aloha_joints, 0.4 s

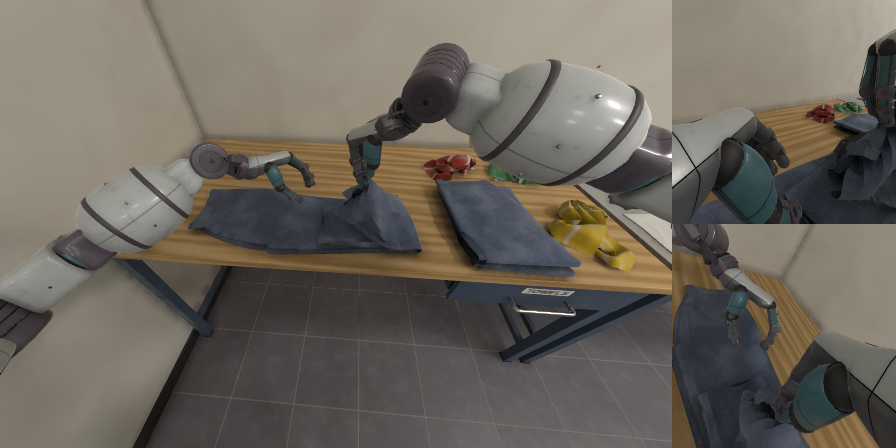R joints 114 41 -73 113 70 -71 31, 716 -18 1012, 0 0 -100, 76 64 0, 0, tips 19 52 153, 26 64 154, 3 61 155. L joints 74 52 -40 104 88 -46 18, 769 151 928, -5 -64 -77, -91 34 -23, 45, tips 22 -25 153, 29 -90 154, 6 -91 154. Torso joints 373. Base. Head 5 45. Camera 236 7 1325, 70 6 -71, 9 -100 0
[1.292, 0.907, -0.694, 1.812, 1.532, -0.811, 0.315, 0.38, 0.022, -0.025, 0.153, 0.029, -0.090, 0.154, 0.006, -0.091, 0.154, 1.989, 0.724, -1.277, 1.969, 1.228, -1.238, 0.546, 0.00, 0.019, 0.052, 0.153, 0.026, 0.064, 0.154, 0.003, 0.061, 0.155, 0.373, 0.000, 0.000, 0.000, 0.087, 0.785]

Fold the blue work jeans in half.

[1.245, 0.922, -0.705, 1.939, 1.231, -0.768, 0.822, 0.38, 0.021, -0.024, 0.153, 0.029, -0.091, 0.154, 0.006, -0.091, 0.154, 1.989, 0.724, -1.277, 1.970, 1.227, -1.239, 0.546, 0.00, 0.025, 0.082, 0.140, 0.029, 0.045, 0.146, 0.006, 0.050, 0.149, 0.373, 0.000, 0.000, 0.000, 0.088, 0.785]
